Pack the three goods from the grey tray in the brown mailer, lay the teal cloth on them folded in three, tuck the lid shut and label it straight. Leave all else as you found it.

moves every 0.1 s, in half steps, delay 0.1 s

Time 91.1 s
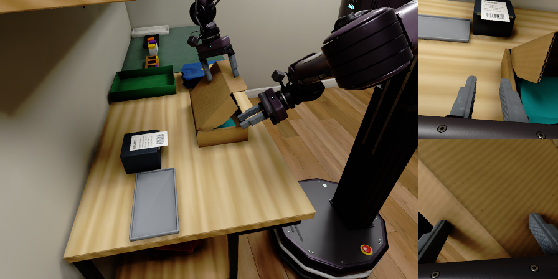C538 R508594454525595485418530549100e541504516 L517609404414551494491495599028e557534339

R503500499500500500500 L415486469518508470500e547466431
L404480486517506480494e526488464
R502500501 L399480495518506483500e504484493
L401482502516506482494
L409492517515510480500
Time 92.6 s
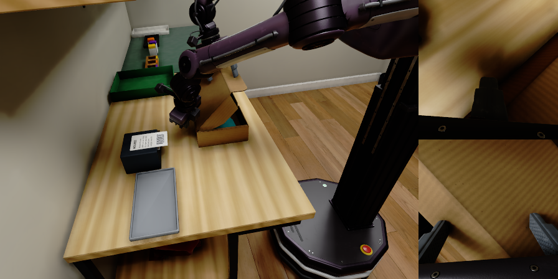C538 R508594454526595484419530549100e541504516 L474625429489589545556469577000e548528367

L532512531501508498500
L527506513
hold
hold
hold
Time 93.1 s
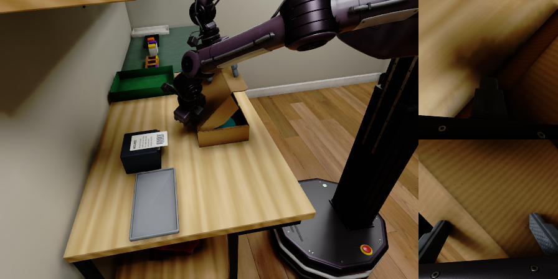C538 R508594454526595484418530549100e541504516 L478627435494589545560467573000e548531374

R503512499500500515500
R504522499498502527500
R507528498496502532500
R505534497495500534500
R501538498495500534500
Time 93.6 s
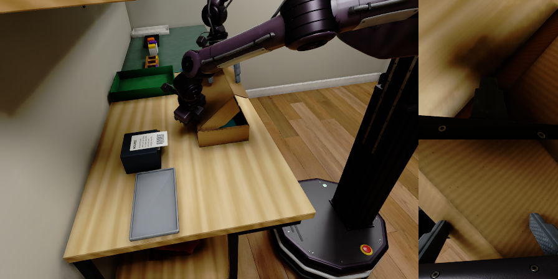C538 R510600455505598481414514548101e546507525 L478627435493589545560468573000e548531374

R495540496496502532500
R493542496497502530500
R490538497497502529500e506520513
R492524498498504520500e501508503
Re499502497
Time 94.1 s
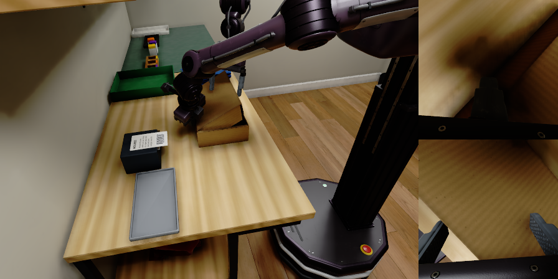C538 R509610454483596478412495548101e549512531 L478627435493589545560468573000e548531375

hold
hold
R495506496501502511500
R497514497499502516500
R500516500498504518500
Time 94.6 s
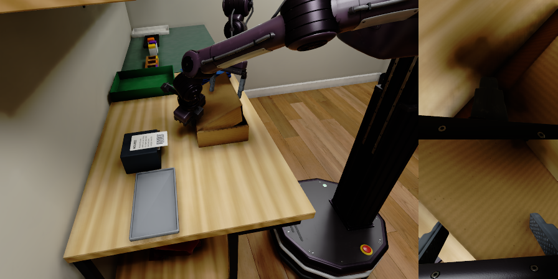C538 R510611454479595478412492548101e550512532 L478627435493589545560468573000e548531374

R500516500498504518500
R500516500497502516500
R500516500498502514500
R502518501501504504500
R504516501502504492500
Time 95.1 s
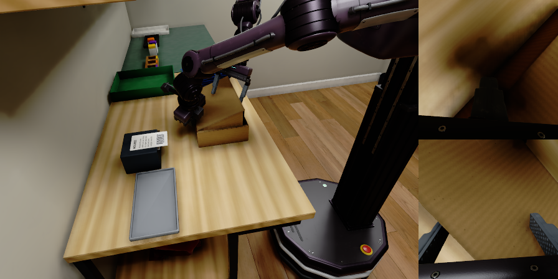C538 R511615454466591476414481548101e552516535 L478627435493589545560468573000e548531374

R504512501
hold
hold
hold
R513510500498504487505
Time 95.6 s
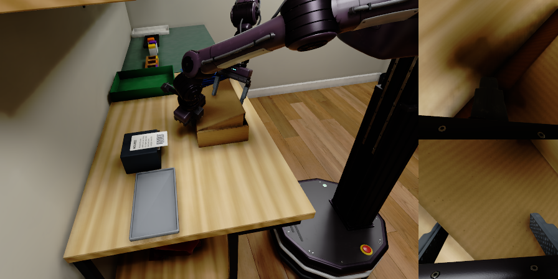C538 R511616454469592478414482548101e551516534 L478627435493589545560468573000e548531374

R521514498500504479508
R521514498502504475500
R518514497500502473508
R515516500500502473500
R513518500502502475500
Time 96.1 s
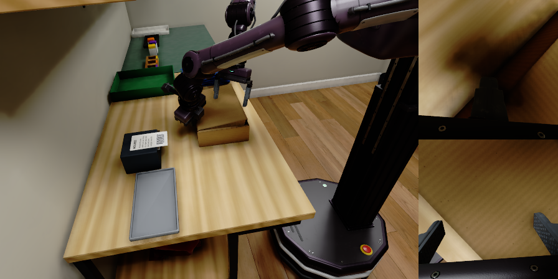C538 R514619454485597479413497548110e549516531 L479628435494589545560467573000e548531374

R511512499501502484500
R509506499
hold
hold
R503478499e500486500 L494484479498502508500
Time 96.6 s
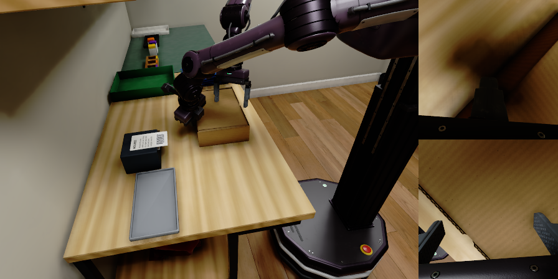C538 R515621454493598480413503549110e547517528 L479628435494589545560467573000e548531374

R497454501499498497484e505474506 L486474458493504515500
R486450506496488505500 L493482424487510527500
R477464512494478511464 L506494401483514539500
R470472514491474514500 L512498390482516543500
R467478517491472516460 L512498390482516545500e528484400
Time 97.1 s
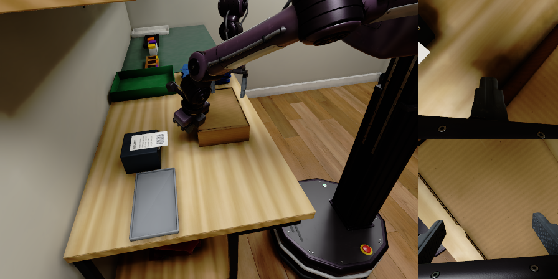C538 R511611457491597476408501539100e550512532 L477624417475590537571491570000e549523358

R466480521488470517462 L512498395482516545500e540504400
R466478521488470517460 L512496395482516543500e554522397
R466478521491470516472 L511494394482516545500e562530404
R467480519491470516467 L509496398482516545500e564526418
R467478519490470518500 L504496422481516546500e554532442
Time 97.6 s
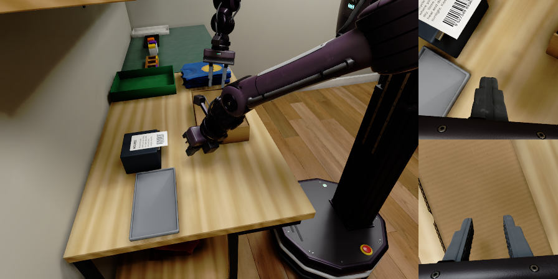C538 R500605463485591461401487509022e558512541 L479623385441576528575539554000e566525324

R467478519490470518478 L498494453479516548508e544540461
R469480519491472516500 L493492483479518548500e531550481
R473484519491476514500 L490492505479518548511e513548500
R484488512495486509500 L487492521479518548500e501556515
L485490535480518550506
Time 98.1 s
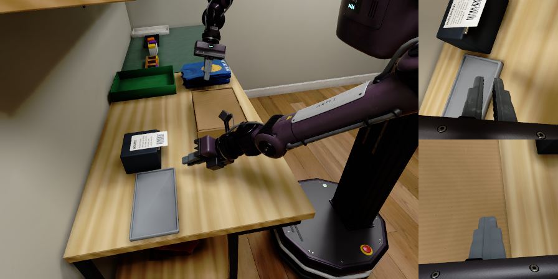C538 R492601468483585451404474487000e561512543 L477622381417548527555577531011e573537319

L483488541480516550500e485566541
R503498499500500500500 L485488548480518548505e485566548
R503498499 L484490550480518548500
L486490552480516548504
L489490549482514545500
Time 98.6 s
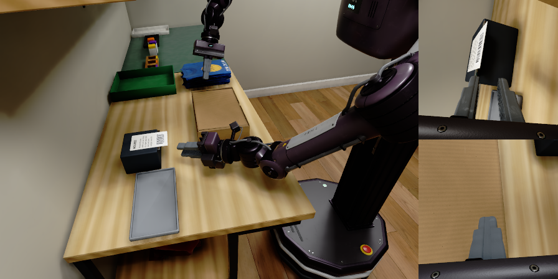C538 R492600468483585450404473487000e561512543 L472620392408516535521597510026e570550329

L492490537487512536500
L498492520491508520500
hold
hold
hold
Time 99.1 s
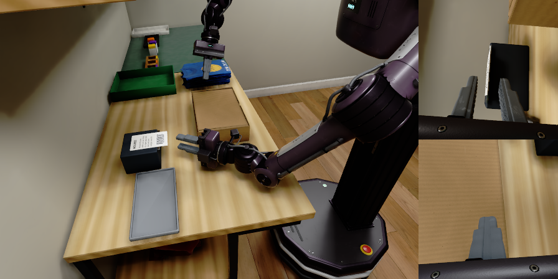C538 R492601468483585450404474487000e561512543 L471619399409500541500600500026e568560340

hold
hold
R501500498 L503496499
hold
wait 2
L488498505
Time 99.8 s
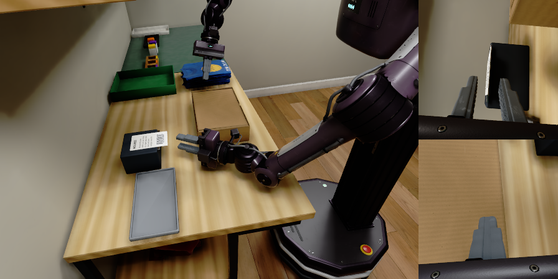C538 R492601468483585450404474487000e561512543 L471618399409500541500600500026e568559340

L474498510
L468498515
L466500514
L468500515502498501500
L473498512
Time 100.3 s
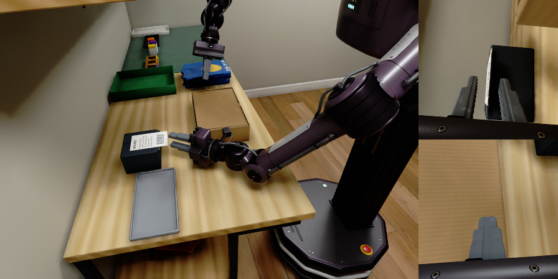C538 R492601468483585450404474487000e561512543 L462619402409500541500600500026e566562348

L486498506
hold
hold
L503498497500500500474
hold
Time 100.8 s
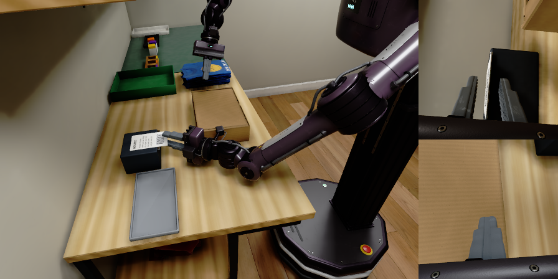C538 R492601468483585450404474487000e561512543 L459619404408499540500600501026e566563350

hold
hold
hold
hold
hold
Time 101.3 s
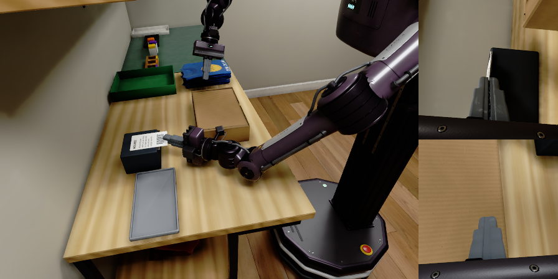C538 R492601468483585450404474487000e561512543 L459619404408500540500600500000e566563350

hold
L508478501
L516456501
L535446503
L550444508
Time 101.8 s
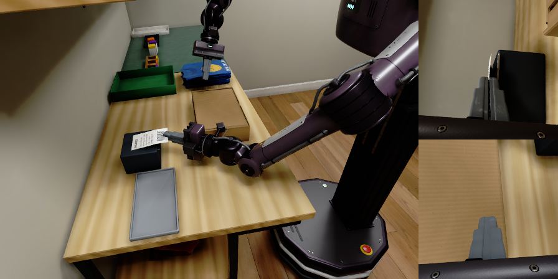C538 R492601468483585450404474487000e561512543 L461613404408500540500600500000e565557342

L562446517
L568452530e501470469
L572470550e498490493
L572486569500502500500e508522507
L572496577e511538518
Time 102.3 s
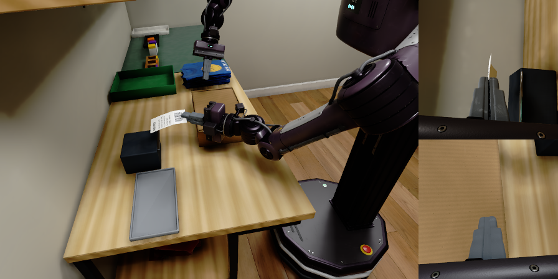C538 R492601467483585450404474487000e561512543 L477602411408500540500600500000e566551335

L571498579e502536532
L571498579e497534543
L571500579501502503500e499536548
L571500579
L573500580e518552548
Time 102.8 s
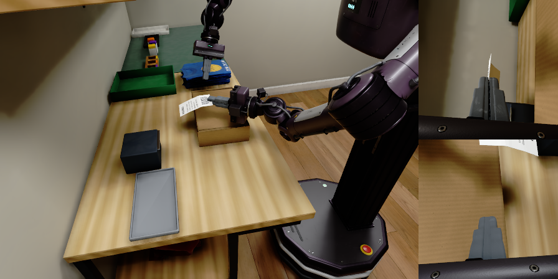C538 R492601468483585450404474487000e561512543 L497602434409500541500600500000e567561343

L573498580500502500500e534560546
L567502574e537556548
L547522549
L526542525e530534532
L510532507e522522517
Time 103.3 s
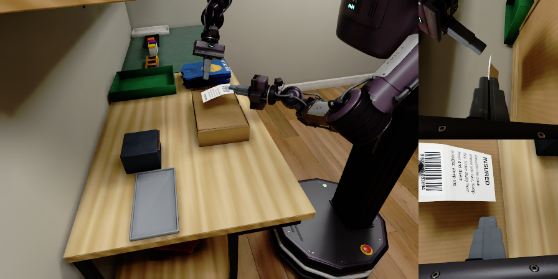C538 R492601468483585450404473487000e561512543 L515605454409500542500600500000e577577358

hold
hold
L503498499
R503498497503500499500 L503500499
R504506487512500495500 L503512499
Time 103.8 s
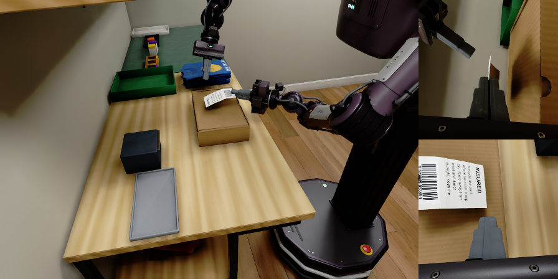C538 R492601468483585451404474487000e561512543 L516609455409500542500600500000e578578359

R503516476521502492500 L501526498
R504520468528504490500 L499532497
R505520464531504489500 L501530498
R505520466529504488500e442482419 L502518501
R506520468528504490500
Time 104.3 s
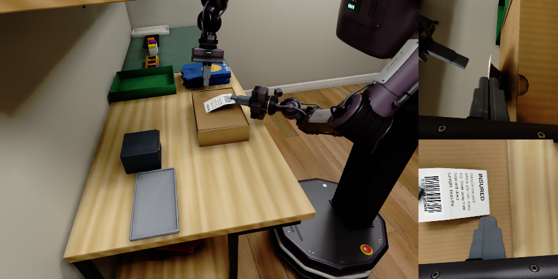C538 R492606460491595471402486485000e546507526 L515616455409499542500600500000e581580361

R506520468530502491500
R508520469531502489500
R507526473526504491500
R505534478519502493500
R504538489509500497500
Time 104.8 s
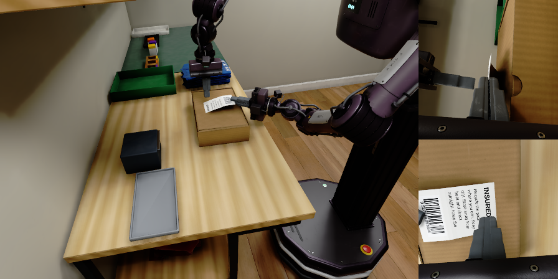C538 R493613452499600497401499486000e536509503 L515616455409500542500600500000e581580362

R503538497
R504534501
R503524503
R503510499
R501504498
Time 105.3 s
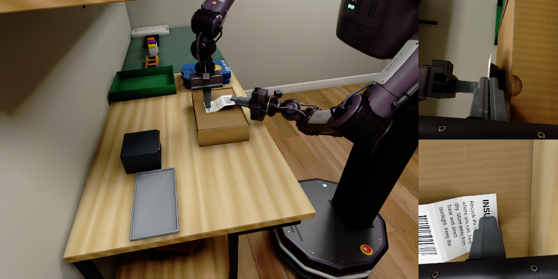C538 R494621452501600500401500486000e535513501 L515616455409500542500600500000e580580362

hold
hold
L503492497500500500512
L503488497
hold
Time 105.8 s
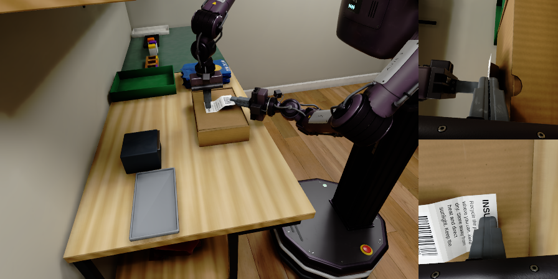C538 R494621452501600500401501486000e535513500 L515616455409501542501600500000e580580361

L511492499501500503500
L529494503
L547498504
L558500508e540524500
L560502509500500500500e554530496
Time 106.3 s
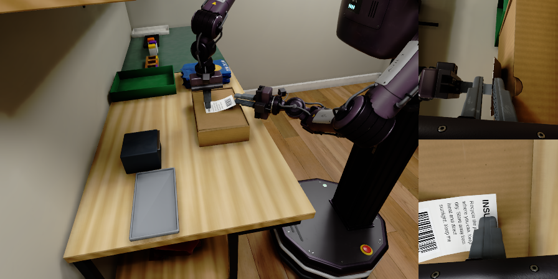C538 R493621452500600500401500486000e535513500 L520615456410500543500600500012e582581361

L543512503502500488500e538518493
L519524500503500476500
L503530497505500470500
L501534498506500468500
L499534497504500468500
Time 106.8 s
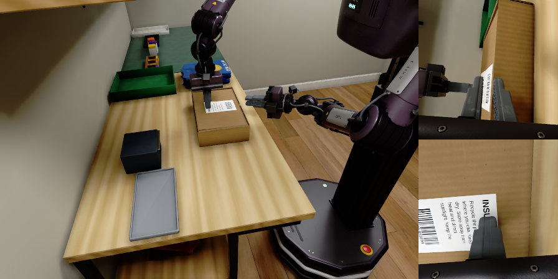C538 R493621452500600500401500486000e535513500 L529620457411515543518598503012e591585357

L499530497503500470500
L490520497502500480500
L484510497501500492500
L489502496501500498500
hold
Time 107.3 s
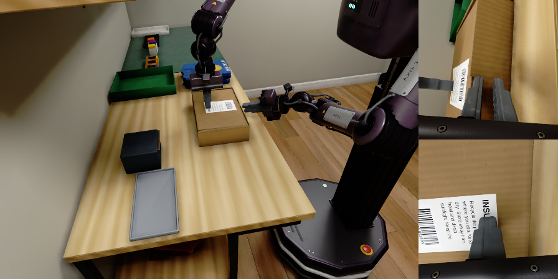C538 R493621452500600500401500486000e535513500 L527627456415531543536593505012e590584354

hold
hold
R504502499
R518502502
R534502505
R546502506
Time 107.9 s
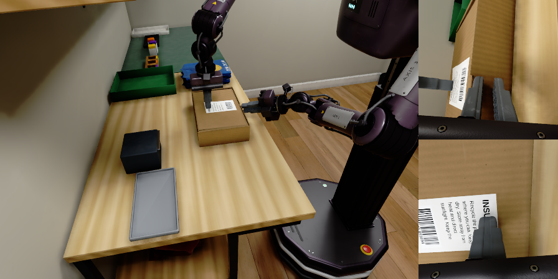C538 R495621452500600500401500486000e535513503 L526627456415531543537593506012e590584354

R548500507
R546500506
R542502505
R543502503
R545502504
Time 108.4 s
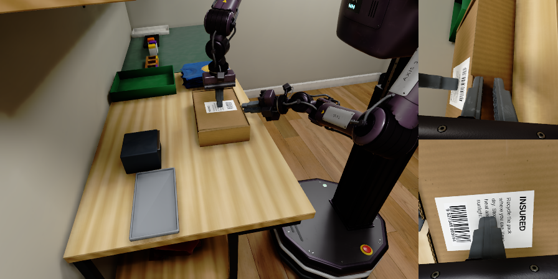C538 R505622453500600500401500486000e537512508 L527626456415531543537593505012e590584354

R544502506
R540502506
R526500504
hold
R503500499
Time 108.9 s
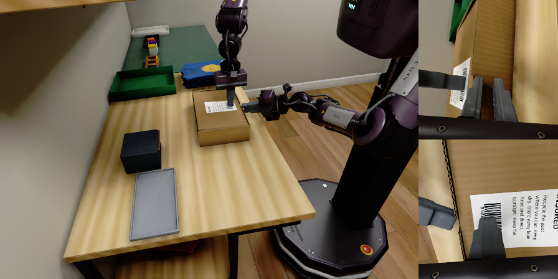C538 R515622455500600500401500486000e539513513 L527626456415531543536593506012e590584354

hold
R501496498 L506500500500500500503
R501474498 L527498500
R501448503500500500514 L548490494500500500523e509504492
R501440517 L553474471500500500500e508494469
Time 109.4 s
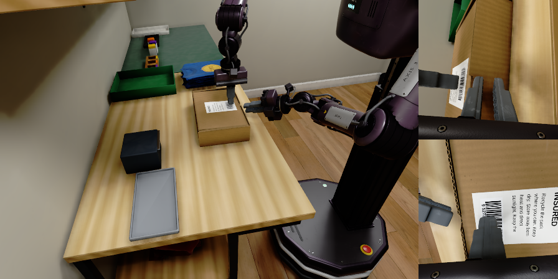C538 R515617455500600500401500486000e540510515 L532626456415531543537593505024e591584353

R499444531500500500534 L548458448500500500533
R495454542 L543452438
R494460553502500501540 L539452437500500500521
R494464559502500501540e530476539 L534456446
R493464556500500500540 L528466458
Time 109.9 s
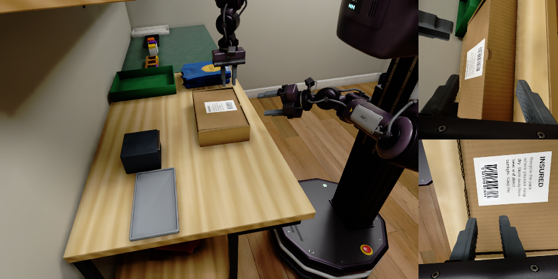C538 R514605466500600500401500486034e545505524 L542615441416532543537593505070e595580340

R494466551500500500529 L516482476
R497472543
R498484525
hold
hold
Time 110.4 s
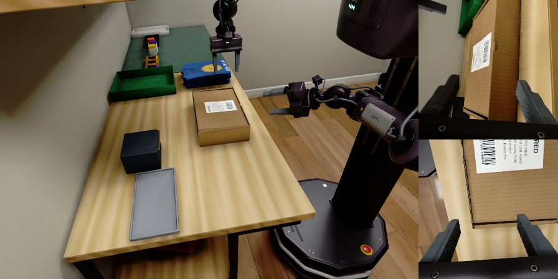C538 R512598477500600500401500486070e553501532 L545612437415532543537593505070e597578334

hold
L503498499
hold
hold
hold
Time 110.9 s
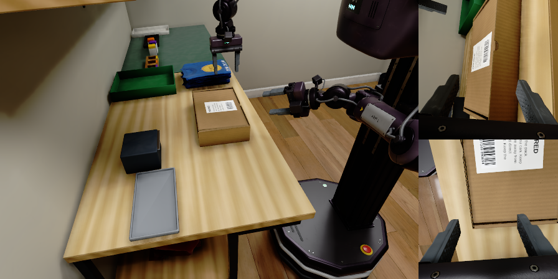C538 R512598477500600500401500486070e553501532 L545612437415531543537593505070e597578335

hold
hold
hold
hold
hold
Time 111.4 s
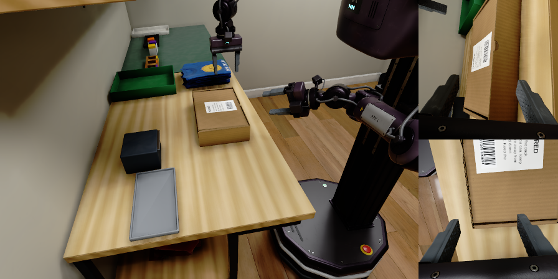C538 R512598477500600500401500486070e553501532 L545612437415531543537593505070e597578335

done
